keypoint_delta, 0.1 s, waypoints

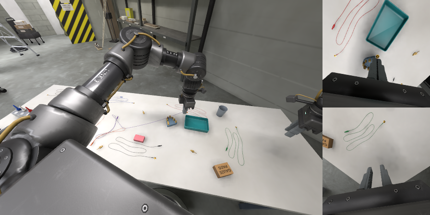R 560 410 249, 0 100 0, 64 0 77, 22. L 139 475 428, -1 100 0, 7 0 -100, 1. Base. Head 26 46. Camera 603, 0 72 69, 100 0 0

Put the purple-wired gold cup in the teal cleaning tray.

R499500500501501499501501499 L562509494500500507501500498 E498500
